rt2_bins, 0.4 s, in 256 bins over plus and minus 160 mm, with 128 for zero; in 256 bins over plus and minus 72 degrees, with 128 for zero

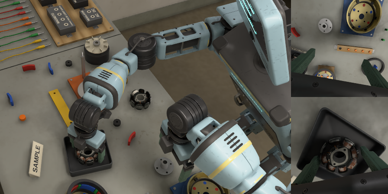R 665 -102 30, 0 0 -100, -60 80 0, 95. L 487 112 217, 1 -1 -100, 0 100 -1, 110. Base. Camera 810 479 1029, -32 -56 -76, -91 40 9

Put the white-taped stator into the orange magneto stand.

0 127 128 144 128 128 129 34 128 128 128 128 128 128 0 128 128 128
